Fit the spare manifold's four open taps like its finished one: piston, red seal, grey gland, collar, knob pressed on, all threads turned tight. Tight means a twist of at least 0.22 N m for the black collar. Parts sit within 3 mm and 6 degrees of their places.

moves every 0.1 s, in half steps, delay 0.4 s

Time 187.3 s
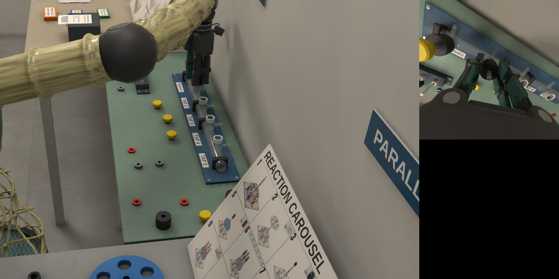C535 R504701604500600500530500405031e467627490

R498500500498604500500e485466513
R498500500498604500500e484464517
R498500500500604500500
R498500500500586502500e484468517
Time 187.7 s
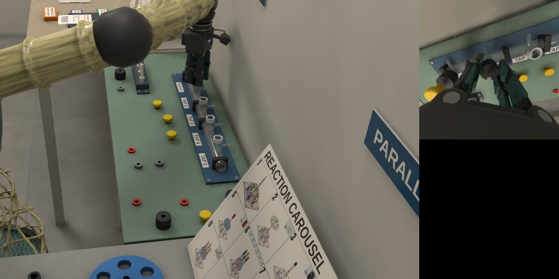C535 R504701604500600500453501412031e464620492

R498500500498562501500
R498500500498534500500
R498500500500512500500e500498500
R498500500500502502500
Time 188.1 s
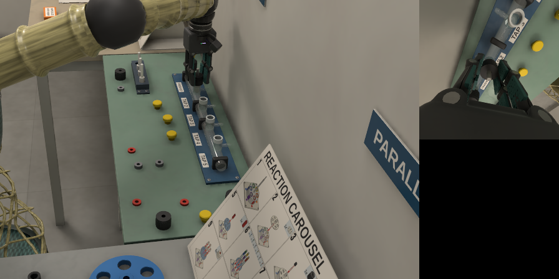C535 R504701604501600501404501472031e461612496

hold
R498500500500496500510
R498500500500478500508
R498500500500456502500e510520492
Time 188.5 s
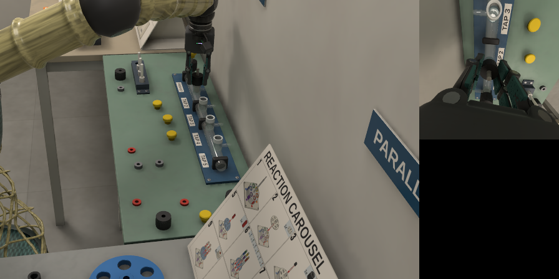C535 R504701604501600500400501501031e459609497

R500500500500428502500e518534486
R502500500500406500500e519538482
R500500500500398500500e518538484
R498498500500396500500e516538485
